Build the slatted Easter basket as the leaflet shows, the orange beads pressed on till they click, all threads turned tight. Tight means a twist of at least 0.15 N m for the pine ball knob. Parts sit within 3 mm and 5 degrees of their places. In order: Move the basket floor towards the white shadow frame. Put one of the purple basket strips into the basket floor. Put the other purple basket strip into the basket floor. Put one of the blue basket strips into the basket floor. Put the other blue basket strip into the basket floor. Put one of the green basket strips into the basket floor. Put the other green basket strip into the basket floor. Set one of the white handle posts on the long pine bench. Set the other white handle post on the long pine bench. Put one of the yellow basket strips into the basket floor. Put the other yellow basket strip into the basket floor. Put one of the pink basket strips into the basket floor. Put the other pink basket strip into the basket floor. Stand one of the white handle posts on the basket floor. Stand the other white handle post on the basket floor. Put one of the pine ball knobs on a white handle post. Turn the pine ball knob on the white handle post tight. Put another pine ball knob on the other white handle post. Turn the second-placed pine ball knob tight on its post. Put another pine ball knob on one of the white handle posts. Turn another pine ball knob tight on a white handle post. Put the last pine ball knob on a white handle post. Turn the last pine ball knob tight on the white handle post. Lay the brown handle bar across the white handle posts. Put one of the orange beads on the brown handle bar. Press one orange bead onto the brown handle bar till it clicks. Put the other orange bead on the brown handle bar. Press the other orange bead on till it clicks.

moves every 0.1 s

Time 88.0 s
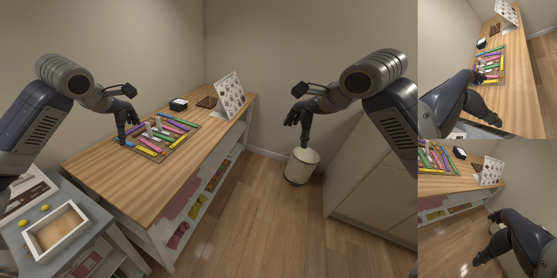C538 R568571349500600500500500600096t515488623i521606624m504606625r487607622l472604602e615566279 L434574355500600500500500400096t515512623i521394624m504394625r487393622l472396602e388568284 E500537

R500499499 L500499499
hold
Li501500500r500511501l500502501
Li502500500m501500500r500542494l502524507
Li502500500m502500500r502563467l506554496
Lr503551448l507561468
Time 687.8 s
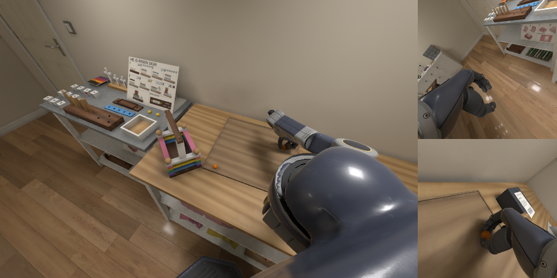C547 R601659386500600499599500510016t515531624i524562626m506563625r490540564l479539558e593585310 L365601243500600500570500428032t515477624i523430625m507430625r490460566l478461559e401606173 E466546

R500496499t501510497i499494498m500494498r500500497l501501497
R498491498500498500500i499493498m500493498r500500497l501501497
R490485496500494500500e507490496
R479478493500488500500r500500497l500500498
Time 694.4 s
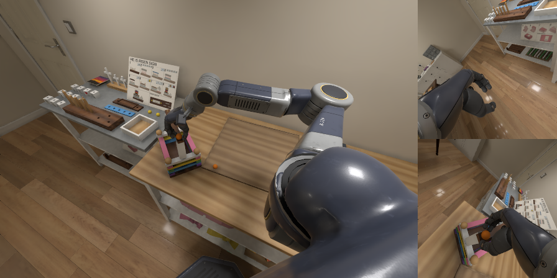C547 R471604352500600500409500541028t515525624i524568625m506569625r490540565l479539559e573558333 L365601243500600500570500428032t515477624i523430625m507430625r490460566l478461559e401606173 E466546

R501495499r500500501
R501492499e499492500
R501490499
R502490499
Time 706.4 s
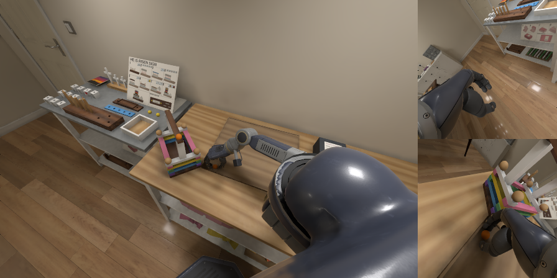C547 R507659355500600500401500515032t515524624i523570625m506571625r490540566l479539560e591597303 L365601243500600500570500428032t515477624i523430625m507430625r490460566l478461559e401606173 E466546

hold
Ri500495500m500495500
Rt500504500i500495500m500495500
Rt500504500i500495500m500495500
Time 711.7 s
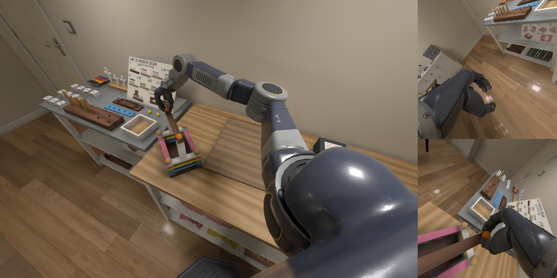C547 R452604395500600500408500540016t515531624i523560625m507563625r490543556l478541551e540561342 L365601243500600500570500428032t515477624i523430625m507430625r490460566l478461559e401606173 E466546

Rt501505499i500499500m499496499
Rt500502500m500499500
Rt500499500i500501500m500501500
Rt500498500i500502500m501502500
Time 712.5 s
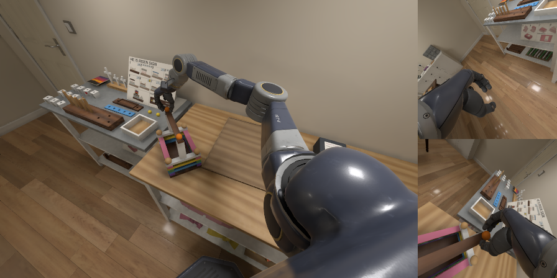C547 R452604395500600500408500540026t515526624i523566625m507568626r490542557l478541552e540561342 L365601243500600500570500428032t515477624i523430625m507430625r490460566l478461559e401606173 E466546

Ri500503500r500499503
Ri500502500r500499506l501499505
hold
Rl500500503
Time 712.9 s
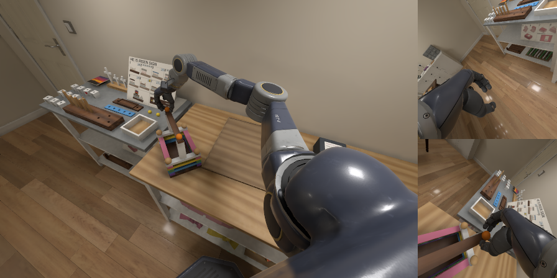C547 R452604395500600500408500540028t515525624i523568625m507568626r490541563l479539557e540561342 L365601243500600500570500428032t515477624i523430625m507430625r490460566l478461559e401606173 E466546

R501499499r500500502l500500502
R501497499r500500502l500500502
R501494499
R501490499r500500502
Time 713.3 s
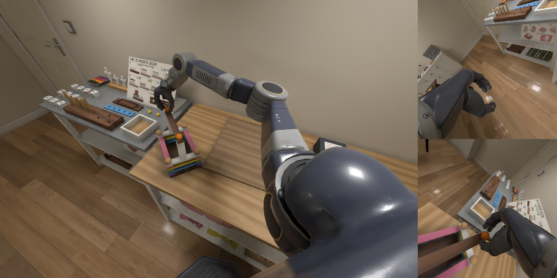C547 R452602395500600500408500540028t515525624i523568625m507568626r490541565l478540559e540561342 L365601243500600500570500428032t515477624i523430625m507430625r490460566l478461559e401606173 E466546

R502488499
R502490499
R502493499
R501496499
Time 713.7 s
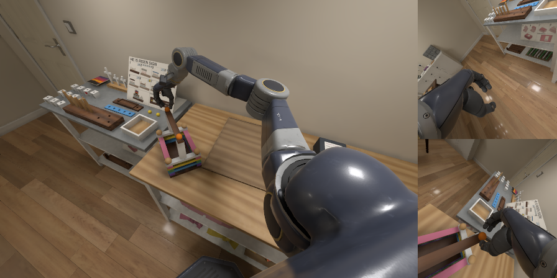C547 R452599395500600500408500540028t515525624i523568625m507568626r490541566l478540559e540559342 L365601243500600500570500428032t515477624i523430625m507430625r490460566l478461559e401606173 E466546

hold
hold
Rt500503500i500497500m500495499
Rt500504500i500496500m500494499
Rt500504500i500496500
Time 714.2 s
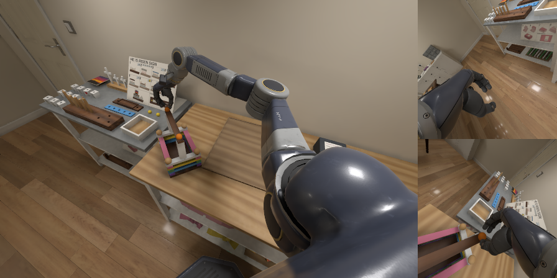C547 R452599395500600500408500540021t515528624i523565625m507564625r490541566l478540559e540559342 L365601243500600500570500428032t515477624i523430625m507430625r490460566l478461559e401606173 E466546

Rt500504500i500496500m500495500
Rt500503500i500496500m500496500
Rt500503500i500496500m500496500
Rt500503500i500496500m500495500
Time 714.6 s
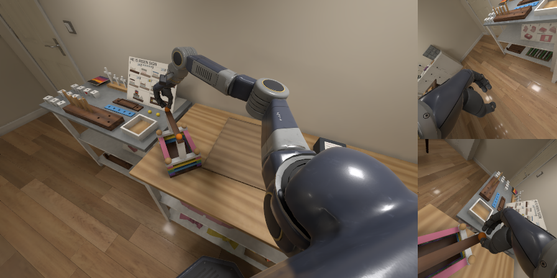C547 R452599395500600500408500540013t515532624i523561625m507559625r490541566l478540559e540559342 L365601243500600500570500428032t515477624i523430625m507430625r490460566l478461559e401606173 E466546

Rt500504500i500496500
Rt500504500i500495500m500495500
Rt500504500i500495500m500495500
Rt500504500i500495500m500495500
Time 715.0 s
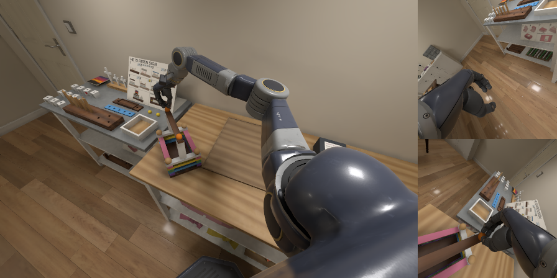C547 R452599395500600500408500540002t515537624i523555625m507553625r490541566l478540559e540559342 L365601243500600500570500428032t515477624i523430625m507430625r490460566l478461559e401606173 E466546

Rt500504500i500495500
Rt500504500
R501501500t500504500
R501502500t500501500m499499500
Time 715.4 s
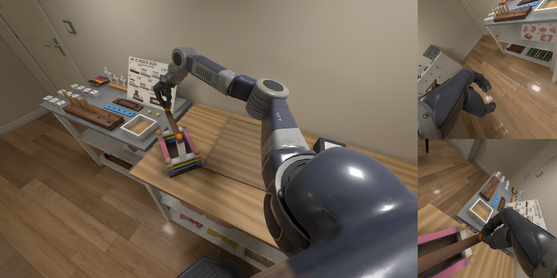C547 R452599395500600500408500540000t515540625i524551626m507550625r490541566l478540559e540559342 L365601243500600500570500428032t515477624i523430625m507430625r490460566l478461559e401606173 E466546

R501504499t501510497i499494498m499495498r500500499l501500499
R502507499t502522490i497488495m499490494r500500497l501500498e500500500
R502510499t503526488i496487494m499489494l501500497
R502511500r500500497
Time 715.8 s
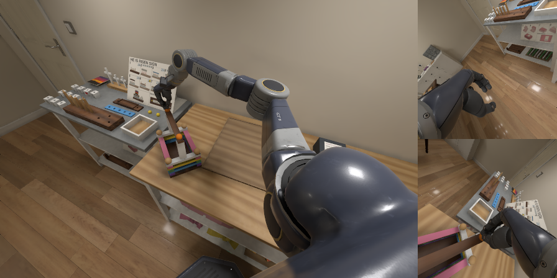C546 R452600395499600501408499540000t515543624i522550625m506547623r490541564l479540557e540559343 L365601243500600500570500428032t515477624i523430625m507430625r490460566l478461559e401606174 E466546

R502511500499500499500t502522490i497488495r500500497l500500498
R503512502t503517493i500490496m500494498l500500498
Rt502511496i501493498m501497500r499500497
Rt501505498i500496499m501500501r499501498l500501499
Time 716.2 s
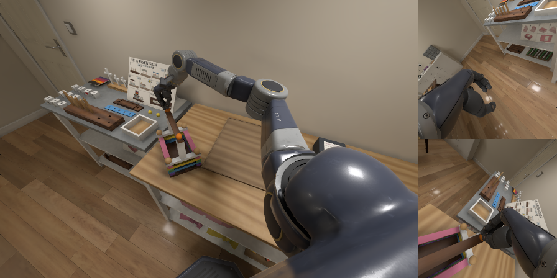C546 R452600396500600501408499540000t515542624i524549625m505545623r490540560l479540555e539559344 L365601243500600500570500428032t515477624i523430625m507430625r490460566l478461559e401606174 E466546

Ri499497499r500501500l500500501
Rt500505498r500500502
Ri500498499m500501501
R503510500t500501499i500503500m501507502r500500502l500500502
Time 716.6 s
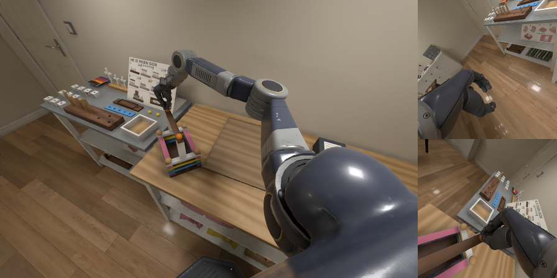C546 R452601396500600501408499540000t515540624i523548625m505545622r490541562l479540556e539559343 L365601243500600500570500428032t515477624i523430625m507430625r490460566l478461559e401606174 E466546

R503508500t500492500i501511502m501515503r500500502
R503506500t500486501i501519501m501519503r500499503l500500502
R502502500t499486501i501517501m501519504r500499503l500500502
R501499501i501517498m501523506r500500502
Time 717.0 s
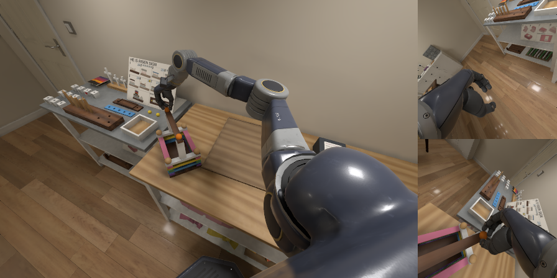C546 R452601396500600500408500540019t515527625i524564626m506556621r490540565l478540558e539559343 L365601243500600500570500428032t515477624i523430625m507430625r490460566l478461559e401606174 E466546

R500498500500500500500t500497500i500509498m500524506
Ri500503499m500514503
Rm500500501l501499501
R502501498m500494500
